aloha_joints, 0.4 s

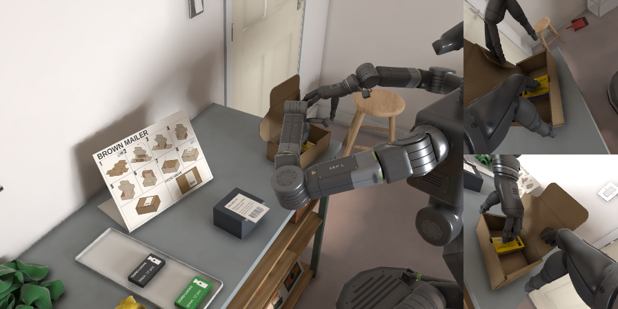R joints 75 34 -71 105 57 -46 21, 535 11 910, 21 27 -94, 59 73 34, 96, tips 15 -13 123, 23 107 123, 4 105 126, -13 106 121, -27 101 104. L joints 63 49 -56 108 77 -71 -8, 473 160 850, -3 7 -100, -52 85 7, 96, tips 15 12 123, 21 -106 124, 4 -106 125, -12 -107 121, -28 -105 102. Torso joints 226. Base. Camera -430 1224 1831, 62 -52 -59, -64 -77 0
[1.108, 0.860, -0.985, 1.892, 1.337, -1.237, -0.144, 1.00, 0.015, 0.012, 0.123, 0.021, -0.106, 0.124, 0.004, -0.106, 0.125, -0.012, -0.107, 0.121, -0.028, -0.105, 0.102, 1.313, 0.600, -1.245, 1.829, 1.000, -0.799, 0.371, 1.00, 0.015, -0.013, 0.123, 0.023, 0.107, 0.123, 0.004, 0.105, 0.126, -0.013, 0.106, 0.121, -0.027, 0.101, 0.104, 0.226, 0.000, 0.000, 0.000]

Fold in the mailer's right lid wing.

[1.113, 0.847, -0.999, 1.881, 1.330, -1.258, -0.136, 0.92, 0.015, 0.008, 0.124, 0.021, -0.106, 0.124, 0.003, -0.100, 0.127, -0.012, -0.107, 0.121, -0.028, -0.104, 0.102, 1.274, 0.425, -1.233, 1.861, 0.548, -1.103, 0.847, 1.00, 0.015, -0.013, 0.123, 0.022, 0.108, 0.123, 0.004, 0.107, 0.125, -0.013, 0.107, 0.121, -0.028, 0.104, 0.102, 0.225, 0.000, 0.000, 0.000]
